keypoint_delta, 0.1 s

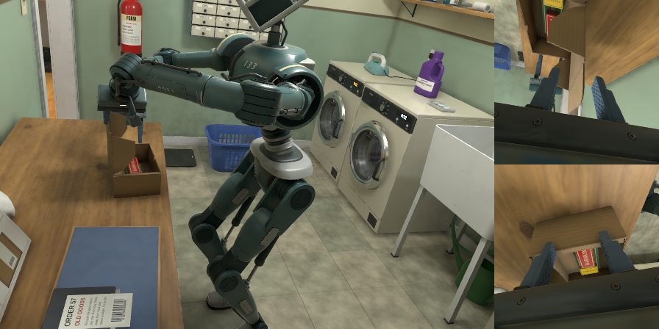R -323 578 1220, 13 94 -32, 93 0 38, 60. L -288 406 972, -28 79 54, -92 -7 -38, 44. Base. Camera 1463, 6 45 89, 99 -14 0

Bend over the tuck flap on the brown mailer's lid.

R500508499496502500505501503 L482445568508528433507537433
